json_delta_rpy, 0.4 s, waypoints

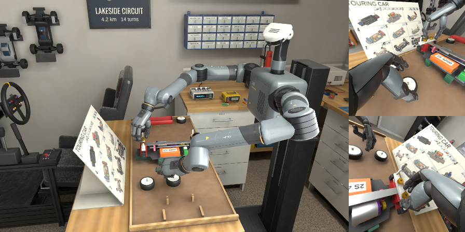R 705 39 113, -1 0 -100, 69 72 -1, 29, tips 17 24 124, 26 69 124, 6 69 124, -13 40 66. L 578 267 71, -13 -56 -82, -98 22 0, 78, tips 17 1 123, 28 -94 125, 6 -94 125, -13 -40 66. Base. Camera 670 1166 737, -10 -91 -41, -99 10 1

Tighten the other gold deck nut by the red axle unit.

{"right": {"position": {"x": 0.7, "y": -0.3, "z": 0.9}, "rotation": {"roll": 0.0, "pitch": -0.5, "yaw": -0.3}, "grip": 0.08, "thumb": {"thumb_x": 1.7, "thumb_y": 19.1, "thumb_z": -4.8}, "index": {"index_x": -0.7, "index_y": -9.0, "index_z": -1.8}, "middle": {"middle_x": 0.0, "middle_y": -9.2, "middle_z": -2.7}, "ring": {"ring_x": 0.0, "ring_y": 0.0, "ring_z": -2.6}}, "left": {"position": {"x": -0.1, "y": 0.5, "z": -0.5}, "rotation": {"roll": 0.4, "pitch": -0.2, "yaw": 0.0}, "thumb": {"thumb_x": 0.1, "thumb_y": -0.1, "thumb_z": 0.9}, "index": {"index_x": -0.1, "index_y": -0.4, "index_z": -0.1}, "middle": {"middle_x": 0.0, "middle_y": 0.2, "middle_z": 0.0}, "ring": {"ring_x": 0.0, "ring_y": 0.3, "ring_z": 0.0}}}
